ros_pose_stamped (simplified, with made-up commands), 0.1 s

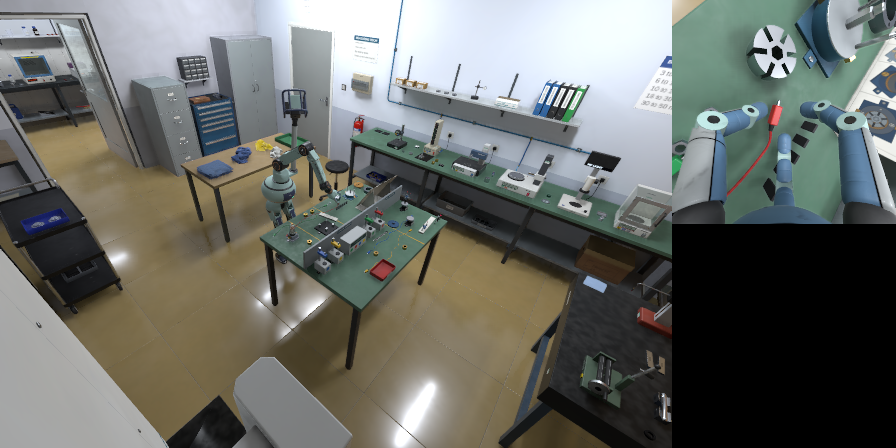R 509 215 50, 13 60 -79, 93 19 31, 43, tips 0 -30 146, 26 15 147, -25 15 147. Base. Camera 1948 -1633 1551, -49 63 -61, 76 64 5
pose: {position: {x: 0.5091, y: 0.2153, z: 0.0503}, orientation: {x: -0.560, y: -0.761, z: -0.299, w: 0.132}}
gripper: {position: 0.0432}
thumb: {thumb_x: 0.0000, thumb_y: -0.0297, thumb_z: 0.1465}
index: {index_x: 0.0257, index_y: 0.0147, index_z: 0.1470}
middle: {middle_x: -0.0252, middle_y: 0.0151, middle_z: 0.1469}
base: {forward: 0.0000, left: 0.0000, turn_left: 0.000}

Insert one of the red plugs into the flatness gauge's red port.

pose: {position: {x: 0.5094, y: 0.2266, z: 0.0433}, orientation: {x: -0.567, y: -0.756, z: -0.301, w: 0.129}}
gripper: {position: 0.0436}
thumb: {thumb_x: 0.0000, thumb_y: -0.0301, thumb_z: 0.1464}
index: {index_x: 0.0253, index_y: 0.0154, index_z: 0.1469}
middle: {middle_x: -0.0254, middle_y: 0.0154, middle_z: 0.1469}
base: {forward: -0.0001, left: 0.0000, turn_left: 0.000}
